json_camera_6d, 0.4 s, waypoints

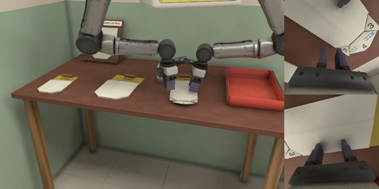R 246 -38 1230, -20 87 45, 16 -43 89, 53. L 122 -38 1161, 10 89 44, 30 39 -87, 23. Base. Camera 516, 0 -90 -43
{"right": {"position": [0.246, -0.038, 1.230], "rotation": [-0.967, -0.248, 0.051, 0.156, -0.426, 0.891], "gripper": 0.053}, "left": {"position": [0.122, -0.038, 1.161], "rotation": [0.950, -0.215, 0.227, 0.297, 0.391, -0.871], "gripper": 0.023}, "base": [0.000, 0.000, 0.000]}

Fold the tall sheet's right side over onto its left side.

{"right": {"position": [0.247, -0.032, 1.232], "rotation": [-0.967, -0.249, 0.050, 0.156, -0.426, 0.891], "gripper": 0.013}, "left": {"position": [0.091, -0.004, 1.104], "rotation": [0.814, -0.258, 0.521, 0.581, 0.346, -0.736], "gripper": 0.023}, "base": [0.000, 0.000, 0.000]}
